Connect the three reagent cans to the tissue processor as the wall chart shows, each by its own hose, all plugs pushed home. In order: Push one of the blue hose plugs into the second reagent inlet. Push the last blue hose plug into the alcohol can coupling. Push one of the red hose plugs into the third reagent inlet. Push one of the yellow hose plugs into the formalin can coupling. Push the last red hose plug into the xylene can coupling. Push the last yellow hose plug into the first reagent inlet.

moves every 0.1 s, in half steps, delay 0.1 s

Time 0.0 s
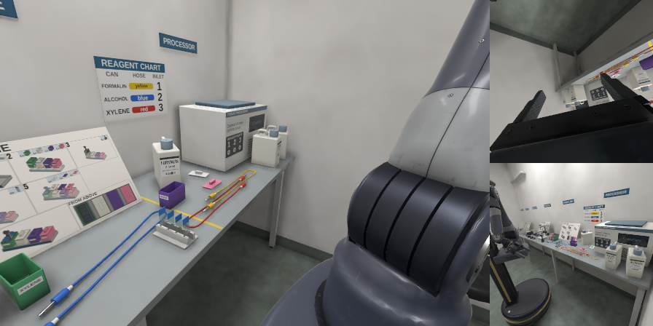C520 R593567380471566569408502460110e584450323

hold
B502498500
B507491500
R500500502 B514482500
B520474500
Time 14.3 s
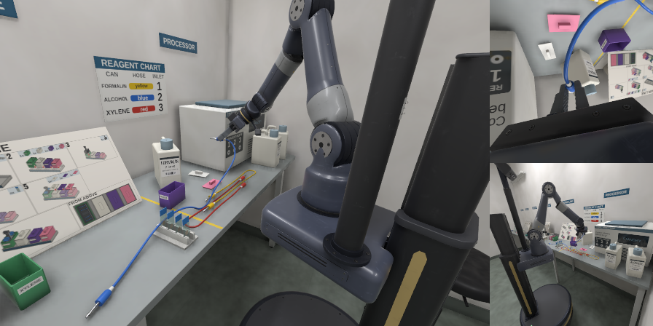C520 R481562479428569505490498400015e545455429

R561546579500524498500
R563548579502524499500
R563548579502524499500
R561546579502524499500
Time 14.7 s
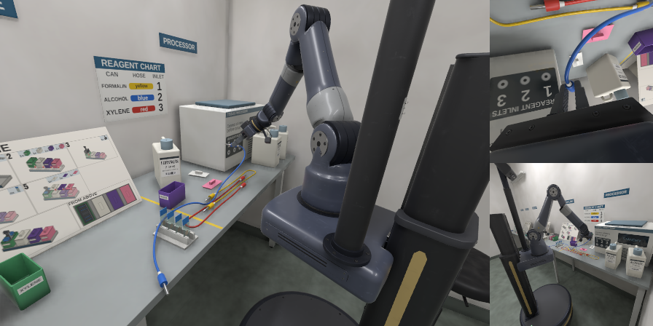C520 R495573496431570519473499404015e548462440

R557546578502524499500
R552544574502522499500
R537538567502520499500
R520528552502516500500
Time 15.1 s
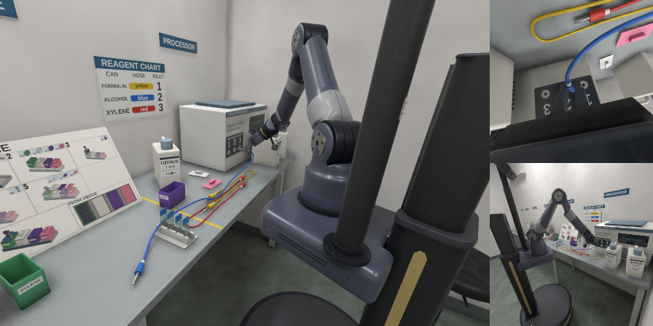C520 R506582512436570530457500410015e551470451

R500516535
R487504520
R488498507
hold
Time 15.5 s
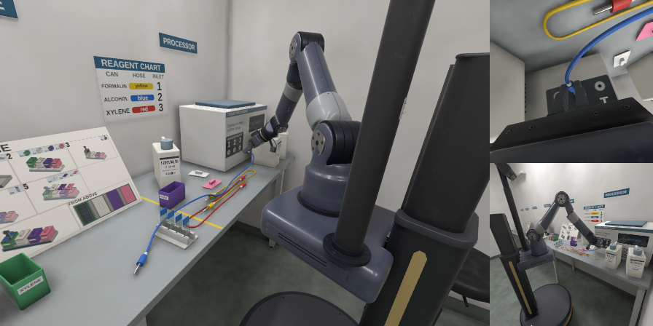C520 R505585518437570533454500411015e550473454

hold
hold
hold
hold
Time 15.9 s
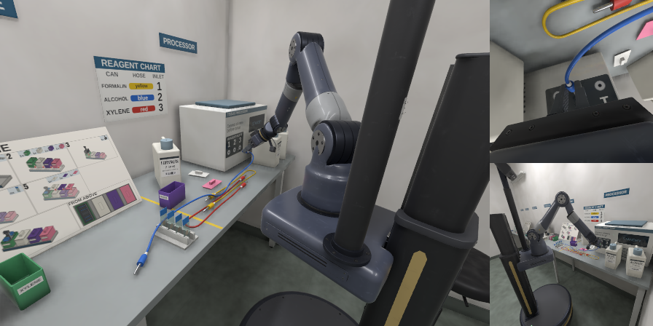C520 R505585518437570533454500411015e550473454

hold
R499500498
hold
hold
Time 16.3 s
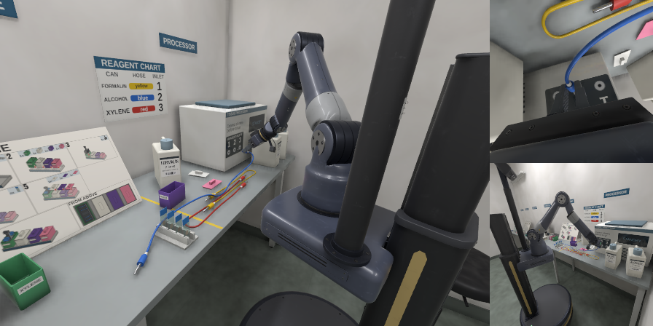C520 R505585518437570533454500411015e550473454

hold
hold
hold
hold
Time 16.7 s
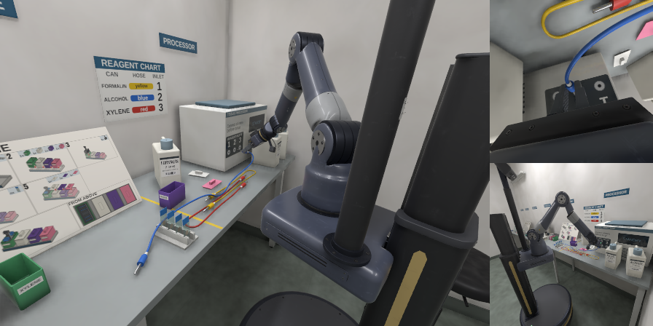C520 R505585518437570533454500411015e550473454

hold
hold
hold
hold
